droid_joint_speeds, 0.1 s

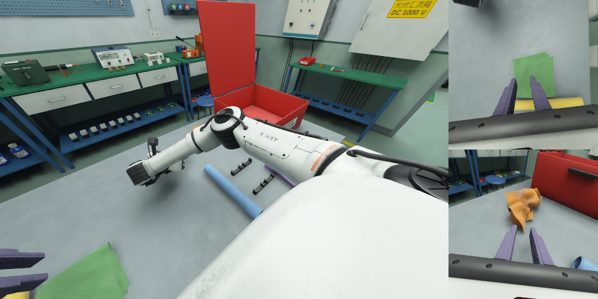R joints 81 10 -115 67 -141 100 126, 624 -261 842, 45 -77 -45, -86 -51 2, 31. L joints 130 49 -122 124 -72 64 -23, 399 163 971, 14 -17 -98, -99 -2 -13, 30. Torso joints 333. Base. Head -42 42. Camera 132 -56 1308, 55 -50 -67, -67 -74 0

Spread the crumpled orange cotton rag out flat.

[-0.06, -0.08, -0.04, -0.11, -0.06, 0.02, 0.10, 0.78, 0.00, 0.00, 0.00, 0.00, 0.00, 0.00, 0.00, 0.77, 0.000, 0.000, 0.000, 0.00, 0.00, 0.00]
